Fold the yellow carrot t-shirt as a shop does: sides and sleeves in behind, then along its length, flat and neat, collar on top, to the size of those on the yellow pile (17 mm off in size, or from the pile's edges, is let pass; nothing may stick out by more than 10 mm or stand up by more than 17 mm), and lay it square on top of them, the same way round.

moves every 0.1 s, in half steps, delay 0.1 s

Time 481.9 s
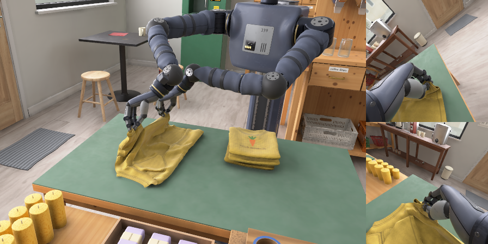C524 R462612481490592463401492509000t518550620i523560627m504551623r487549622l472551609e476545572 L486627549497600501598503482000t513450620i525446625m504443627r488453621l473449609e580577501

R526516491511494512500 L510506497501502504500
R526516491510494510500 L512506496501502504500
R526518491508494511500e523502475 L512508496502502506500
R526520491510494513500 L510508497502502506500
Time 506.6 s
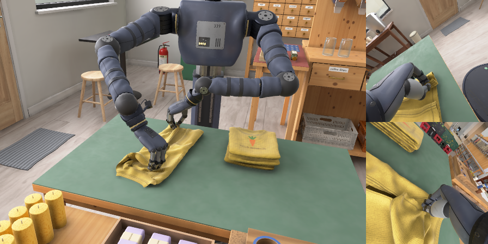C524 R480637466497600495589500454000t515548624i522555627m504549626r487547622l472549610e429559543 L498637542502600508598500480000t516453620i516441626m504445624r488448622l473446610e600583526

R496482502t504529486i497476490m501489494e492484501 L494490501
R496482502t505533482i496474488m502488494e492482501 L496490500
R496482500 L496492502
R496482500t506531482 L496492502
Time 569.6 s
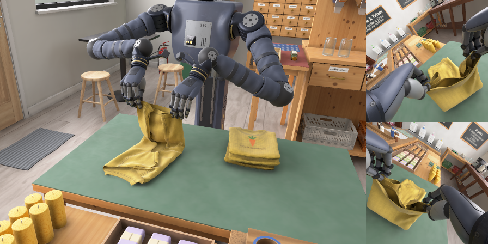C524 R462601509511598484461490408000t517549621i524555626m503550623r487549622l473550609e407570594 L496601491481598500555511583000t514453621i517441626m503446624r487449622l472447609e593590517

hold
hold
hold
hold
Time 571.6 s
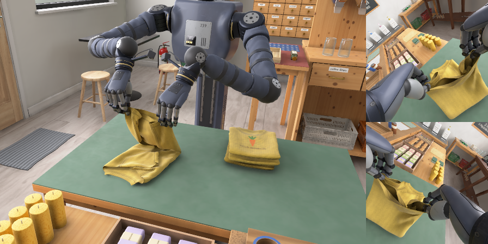C524 R453601491516599497463503407000t517549621i525555626m503550623r487549622l473550609e411566584 L487601473489599512556497583000t514453621i517441626m503446624r487449622l472447609e578584509

R488518477 L488518477
R489518479e506498490 L489518479
R489520479 L487520480
R491518480 L488520481
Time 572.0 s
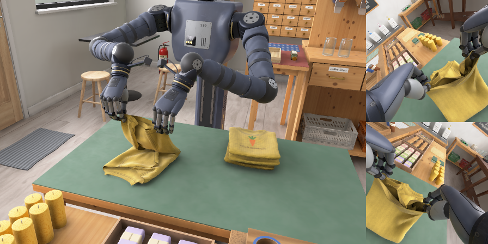C524 R450605486516599497463503407000t517549621i525555626m503550623r487549622l473550609e413566582 L484605468489599511556497583000t514453621i517441626m503446624r487449622l472447609e575584509

R492522481 L489522483
R491522482 L489522483
R491522482 L491524482
R492522484 L492524484
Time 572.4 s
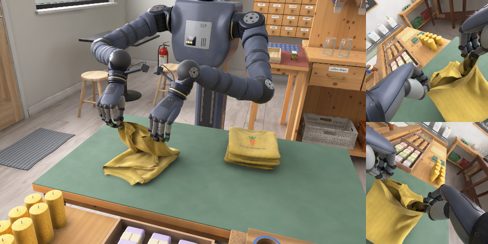C524 R448610482516599497463503407000t517549621i525555626m503550623r487549622l473550609e415568580 L482610464489599511556497583000t514453621i517441626m503446624r487449622l472447609e572585510

R492524484 L490522485
R493524483 L491522487
R494522485 L493522486
R493522488 L493522486
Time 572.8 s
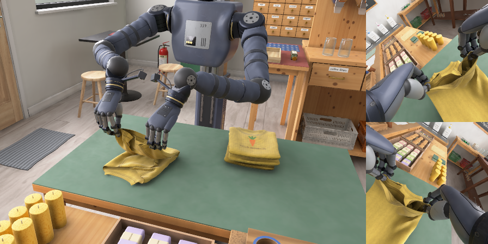C524 R447615478516599497463503407000t517549621i525555626m503550623r487549622l473550609e418569578 L480615460489599511556497583000t514453621i517441626m503446624r487449622l472447609e569585510

R493522488 L493522486
R493522488 L492522489
R493522488 L493522490
R494522489 L494522489
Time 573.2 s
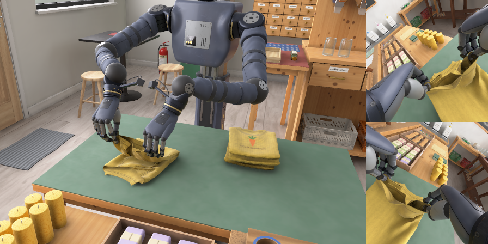C524 R445620476516599497463503407000t517549621i525555626m503550623r487549622l473550609e420571577 L478620458489599511556497583000t514453621i517441626m503446624r487449622l472447609e567586511

R497514495
R501504497
hold
L501500502
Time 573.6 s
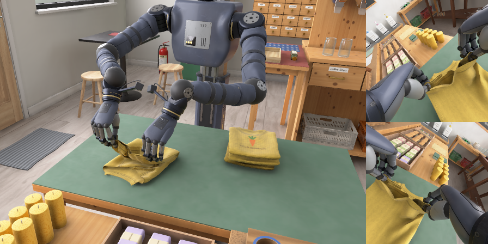C524 R445622474516599497463503407000t517549621i525555626m503550623r487549622l473550609e421572576 L477622456489599511556497583000t514453621i517441626m503446624r487449622l472447609e566586511

hold
hold
hold
R497508495505500497500 L494508494505500497500
R496516488513500495500 L490518489512500493500
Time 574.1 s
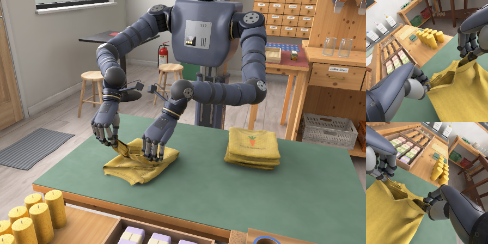C524 R445622474516599497463504407000t517549621i525555626m503550623r487549622l473550609e421572576 L478622456489599512556496583000t514453621i517441626m503446624r487449622l472447609e566586511

R496520484515500494500 L489520488513500491500
R496520484513500495500 L492518489513500491500
R497516486513500495500 L494516492511500492500
R499512489513500495500 L494514494511500492500
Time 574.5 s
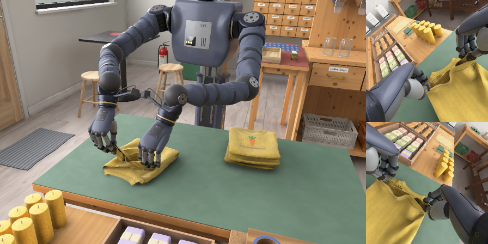C524 R444627472520598507463514408000t517549621i525555626m503550623r487549622l473550609e427571570 L476626454495598521555486582000t514453621i517441626m503446624r487449622l472447609e558583510

R498514492512500496500 L494514494510500493500
R496514493510500497500 L494514494508500494500
R497512495509502495500 L495512496506500494500
R497510495507502496500 L497510495506500494500
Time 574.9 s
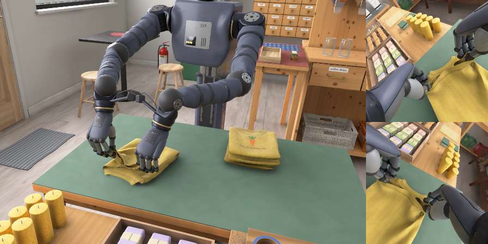C524 R444630470523596517464524410000t517549621i525555626m503550623r487549622l473550609e434569565 L475630453500596529554476580000t514453621i517441626m503446624r487449622l472447609e551579510

R499510494508500498500 L497510495507500496500
R499510494508500498500 L498510496509500495500
R499510494508500498500 L498510496508500494500
R499508498508500498500 L496508497506500494500
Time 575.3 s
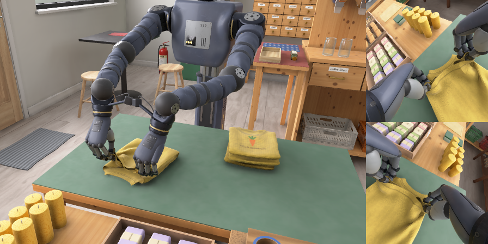C524 R443632469526594522464531412000t517549621i525555626m503550623r487549622l473550609e442566560 L474632452504594535553469579000t514453621i517441626m503446624r487449622l472447609e545575510

hold
L500500500
R498500501500500500500
hold
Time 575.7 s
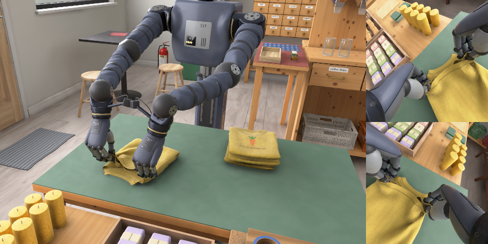C524 R443633469527593525464534413000t517549621i525555626m503550623r487549622l473550609e448564556 L474633452506593536553466578000t514453621i517441626m503446624r487449622l472447609e540572510

hold
hold
hold
R498498496495500503500t503523487i495481491m501495498l500501500 L499500498496500502500t505477487
R498500496490500503500t501512494i496488495m501500499r500503500l499504500 L498500496492500506500t503488494i503515494m501503498r500497500l500497500
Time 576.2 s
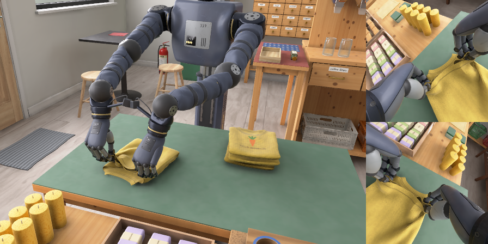C524 R443633469527593525465534413000t517549621i525555626m503550623r487549622l473550609e448563556 L474633452506593536553466578000t514453621i517441626m503446624r487449622l472447609e540572510

R496502497488500504500t499494501i497499498m500506501r500508500l499510501 L499500498490500507500t501504501i503505498m501497500r500492500l500494500
R499500498488500504500t499487504i498502500m500507502l500507500 L497500499490500507500t500513503i503499499m501494501r500492500l500492500
R500498496487500505500t499479504i498507500m500511502r500510500l500508500 L498498496489500508500t499517504i502496500m500492501r500491500l500494500
R498500496487500505500i499504500r500506500e471508518 L498500496489500508500t500515503r500495500l500494500
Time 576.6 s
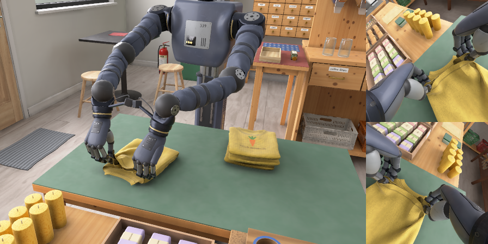C524 R443633468524595518464526410000t515544622i521558626m503555624r488555622l472558610e441568561 L473633451501595530554474580001t515458622i520442625m504442624r487443621l472441609e545576510

R498500496488500504500t500489500i500507499m501508500r500508500l500509500 L498500496489500506500t500509501i501494500m500495500r500494500l500493500
R498498496488500504500t500498500i500502500m500503500r500504500l501505500 L496500497489500506500t500503500i500497500
R499498498489500506500t500496500i500506500m500506500r500507500l501507499 L498498496490500507500t500503500i500495500m500495500r500494500l500494500
R498498496489500506500 L500498496490500507500
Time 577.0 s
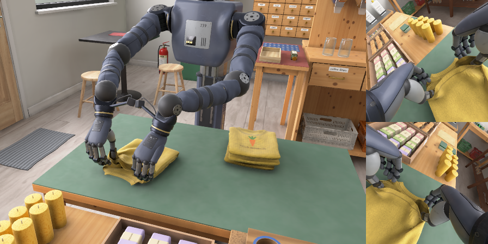C524 R442633466521597509463516408021t515528624i521564625m504564625r487564622l472567610e435569564 L473633450496598522555484582022t515472625i521435625m504435625r487435621l472433609e550580511

R499498494492500502500m500503500r500503500l500503500 L497496495494500506500t500502500m500498500
R496498493t500499500 L494498494
R494496489 L493496490
R493492488 L492492489
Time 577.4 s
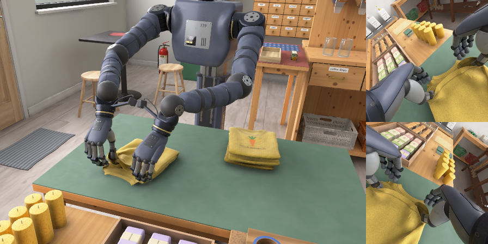C524 R442633465518598503463510408028t515525624i521568625m504568625r487569622l473571609e434570566 L472633449493598517556490582028t515474625i521432625m504432625r487431622l472430609e552581511

R493488488 L493488488
R494484489 L496484488
R494478489 L495480491
R495476491 L495474491
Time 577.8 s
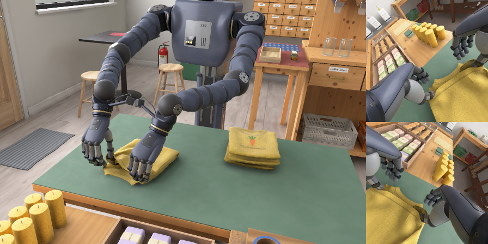C524 R440630462519598503463510408028t515525624i521568625m504568625r487569622l473571609e436568563 L471630446493598518556490582028t515474625i521432625m504432625r487431622l472430609e548578510

R497472495 L496470493
R498470496 L498472496
R498480496 L499480498
R500494500
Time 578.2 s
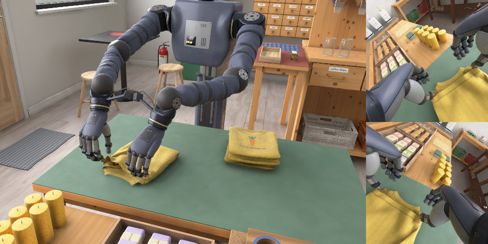C524 R440625461519598503463510408028t515525624i521568625m504568625r487569622l473571609e436565562 L470625445493598518556490582028t515474625i521432625m504432625r487431622l472430609e547576509

L500500500
hold
hold
R510500515499498503500t500499500i500501500m500501500r500501500l500501500
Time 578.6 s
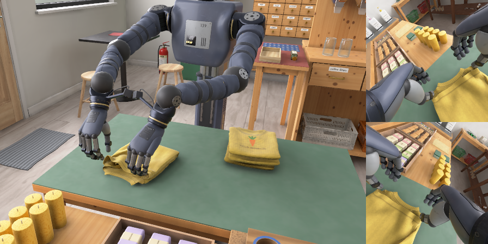C524 R440624461519598503463510408028t515525624i521568625m504568625r487569622l473571609e436565562 L470624444493598517556490582028t515474625i521432625m504432625r487431622l472430609e547575509

R522500529496498505500t500498500i500502500m500502500r500502500l500502500
R525502534494498506500
R523502531494498506500t500498500i500502500m500502500r500502500l500502500
R521504527496498505500
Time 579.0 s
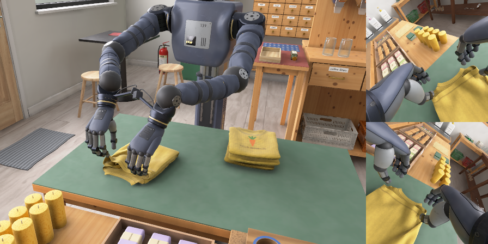C524 R444624466515599500464506407032t515523624i521570625m504570625r487571622l473572609e430568567 L470624445493598517556490582028t515474625i521432625m504432625r487431622l472430609e547575509

R518504522497496506500t500498500i500502500m500502500r500502500l500502500e480504517
R514504518497496506500 Le504496495
R512504514496498505500
R508510511
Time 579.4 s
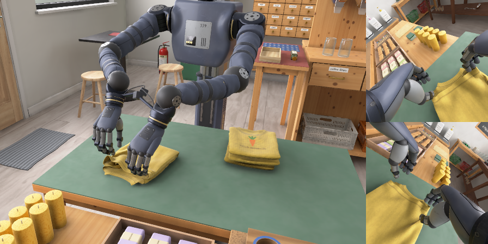C524 R447625471510599497465501406035t514522624i521572625m504572625r487573622l473574609e425570572 L470624445493598517556490582028t515474625i521432625m504432625r487431622l472430609e548575509

R506514506
R503520505
R502524504
R502524504
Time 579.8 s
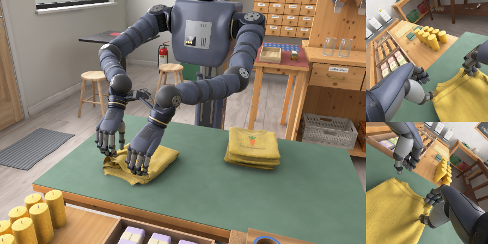C524 R448628472510599496466500406036t514522624i521572625m504572625r487573622l473574609e425572573 L470624445493598517556490582028t515474625i521432625m504432625r487431622l472430609e548575508

R502520504
R501516502
R500514500
R500514500
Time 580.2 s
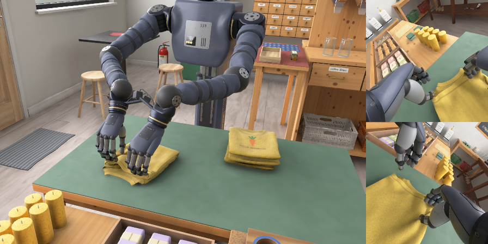C524 R448633473510599497466500406036t514522624i521572625m504572625r487573622l473574609e425574574 L470624445493598517556490582028t515474625i521432625m504432625r487431622l472430609e548575508

R500514500
R500512500
R500510500
R500508500
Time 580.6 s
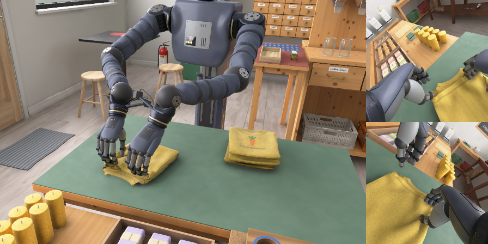C524 R448635473510599497466500406036t514521624i521572625m504572625r487573622l473574609e426576574 L470624445493598517556490582028t515474625i521432625m504432625r487431622l472430609e548575508

Rt501500500
R500502500
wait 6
R500498500
R500494500
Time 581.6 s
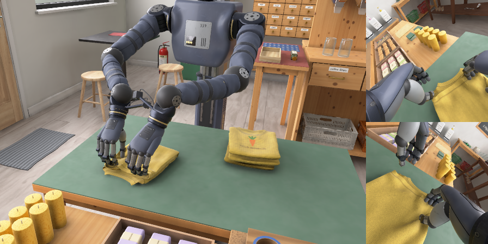C524 R448636473510599497466500406036t515521624i521572625m504572625r487573622l473574609e427576573 L470624445493598517556490582028t515474625i521432625m504432625r487431622l472430609e548575508

R500488500
R500482500
R501480502
R500480500
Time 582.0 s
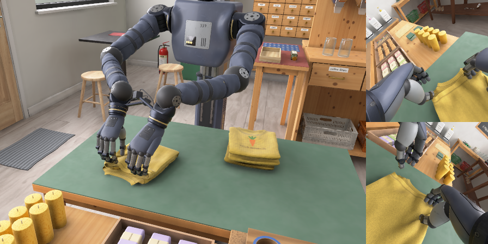C524 R448633473510599496466500406036t515521624i521572625m504572625r487573622l473574609e426575574 L470624445493598517556490582028t515474625i521432625m504432625r487431622l472430609e548575508

R498480496e494484497
R495480496
R491478491
R489480488
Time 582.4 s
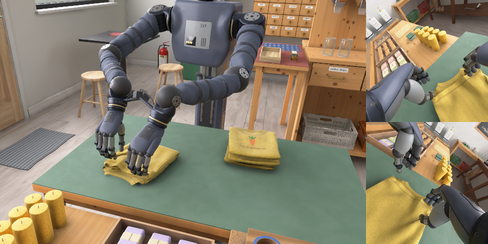C524 R448630472510599496465500406036t515521624i521572625m504572625r487573622l473574609e425572573 L470624445493598517556490582028t515474625i521432625m504432625r487431622l472430609e548575508

R484478483
R481476481
R479474477
R479476477
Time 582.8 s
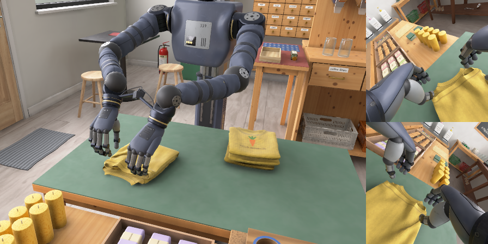C524 R444624468510599497466500406036t515521624i521572625m504572625r487573622l473574609e426570571 L470624445493598517556490582028t515474625i521432625m504432625r487431622l472430609e548575508

R488484486
hold
hold
R498500501
hold
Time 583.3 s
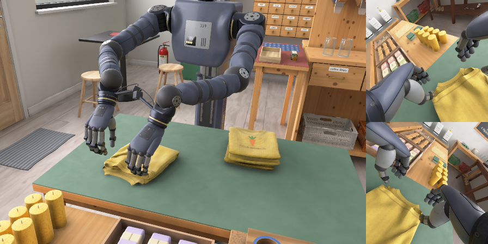C524 R442622465510599497466500406036t515521624i521572625m504572625r487573622l473574609e427567569 L470624445493598517556490582028t515474625i521432625m504432625r487431622l472430609e548575508

hold
R501500502 L501500502 B501500500
R503500505 L503500505 B503500500
R505500509 L505500509 B505500500
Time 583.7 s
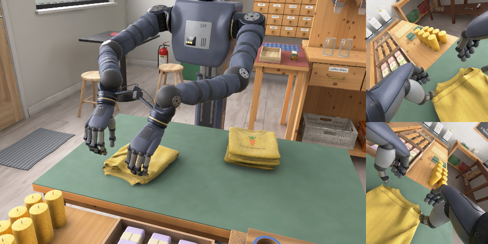C524 R442622466510599496466500406036t515521624i521572625m504572625r487573622l473574609e427568569 L470624445492598517556490582028t515474625i521432625m504432625r487431622l472430609e548575508

R507500512 L507502512 B507500500
R509500518 L509502518 B510500500
R511502521 L511500521 B512500501
R511502521 L512500523 B513500501
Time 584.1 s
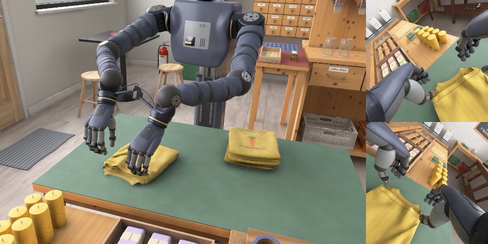C524 R442621466510599496465500406036t515521624i521572625m504572625r487573622l473574609e423568568 L470624445492598517556490582028t515474625i521432625m504432625r487431622l472430609e550578506

R515500524 L513500525 B514500500
R514498527 L513500525 B515500500
R514500527 L513500525 B515500500
R511502526e485500515 L513500525 B515500500
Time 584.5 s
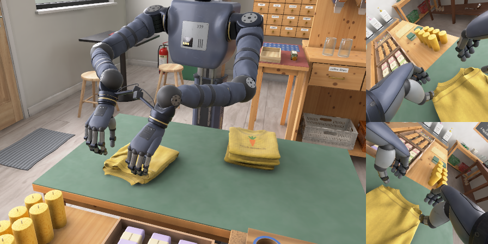C524 R442621465510599496466500406036t515521624i521572625m504572625r487573622l473574609e417570566 L470624444492598517556490582028t515474625i521432625m504432625r487431622l472430609e553582501

R512500523 L513500525 B514500500
R510498519 L511500521 B513500500
R509500518 L509500518 B511500500
R507500514 L507498514 B508500500
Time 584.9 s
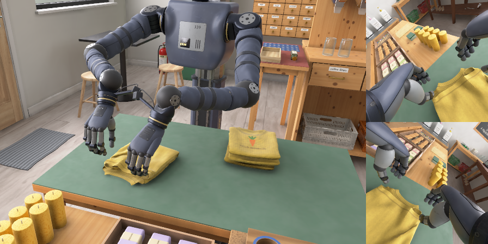C524 R441622465510599496466500406036t515521624i521572625m504572625r487573622l473574609e412570564 L470624444493598517556490582028t515474625i521432625m504432625r487431622l472430609e556585497

R506498511 L506500511 B505500500
R504498507 L504498507 B503500500
hold
hold
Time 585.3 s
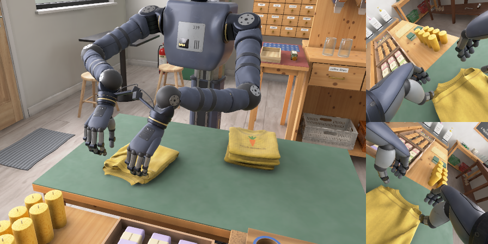C524 R441622465510599496466500406036t515521624i521572625m504572625r487573622l473574609e409571563 L470624444493598517556490582028t515474625i521432625m504432625r487431622l472430609e556586495

hold
R497510490502498499500t500503500i500499500r500499500l500499500 L494508501500504500500
R495520482505494497500t500507499i500496500m500498500r500498500 L489516501498508501500
R493526479506492495500t500503500i500498500m500499500 L488520499497510499500
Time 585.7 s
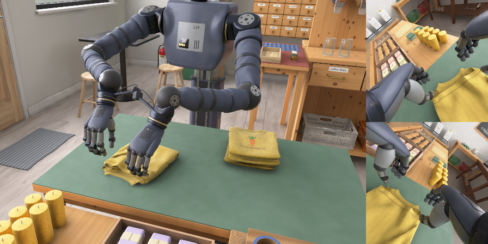C524 R441622465510599497466500406036t515522624i521572625m504572625r487573622l473574609e410571562 L470624444493598517556490582028t515474625i521432625m504432625r487431622l472430609e556586495

R493524479504494495500t500508498i500495499m500497499r500498500l500498500 L488520499497510499500
R493522483504494495500t500499500i500499500m501500500 L489516501498508501500
R495520487504492495500m500498500r500498500l500498500 L490516503498508501500
R494518489505494497500t500500501i500499500m500500501 L494516501497510499500
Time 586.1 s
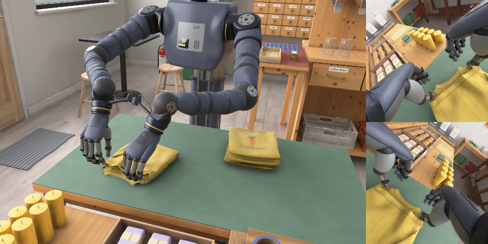C524 R440628460514599502471506404025t515529623i521568625m504570625r487570622l473572609e414572559 L467628444494598516562491578028t515474625i521432625m504432625r487431622l472430609e554586496

R498518492505494497500t500499500i501500500m500498500 L496516500497508499500
R500516496504496498500t500504500i500497500m500499500 L499514498498504501500
R500516500t500498500i500501500 L500514500500502500500
R500514500 L500512500
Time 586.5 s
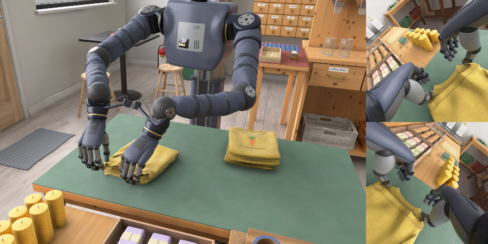C524 R439632458516599506476510404026t515527624i521568625m504569625r487569622l472571609e417572556 L466632444495599515566492574028t515474625i521432625m504432625r487431622l472430609e553587496

R500514500 L499512503
R500514500 L501512502
R499512503 L500512500
R498510501 L500512500
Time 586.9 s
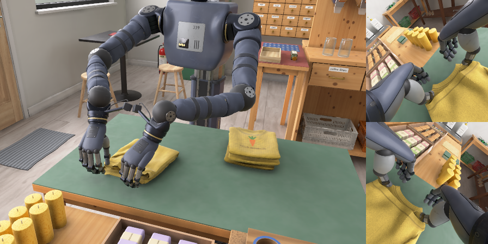C524 R439635458516598507476510404028t515525624i521568625m504569625r487569622l472571609e418574556 L466635444495599515567492574028t515474625i521432625m504432625r487431622l472430609e553588497

R500510500 L498512501
R500510500 L500510500
R500510500 L500510500
R500508500 L502510499
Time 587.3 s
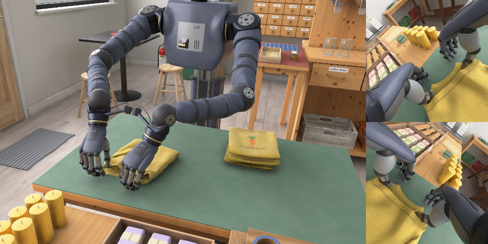C524 R439637458516599506476510404028t515525624i521568625m504569625r487569622l472571609e419575556 L465637444495599515567492574028t515474625i521432625m504432625r487431622l472430609e552588497

R501506502 L501508502
R501504502
L500500500
hold
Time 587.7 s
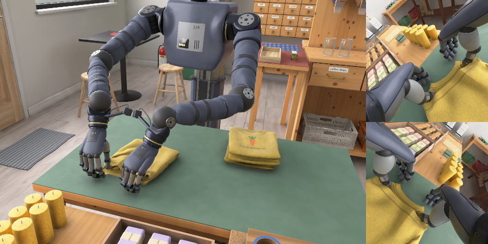C524 R439639458516599506476510404028t515525624i521568625m504569625r487569622l472571609e419575556 L466639444495599515567492574028t515474625i521432625m504432625r487431622l472430609e552589498

hold
R500502500502500499500 L500502500
L500502500502500499500
R498502501502500499500 Lm500499501
Rt500502500i500498500m500498500r500498500l500498500 Lt500498500r500503500l500502500
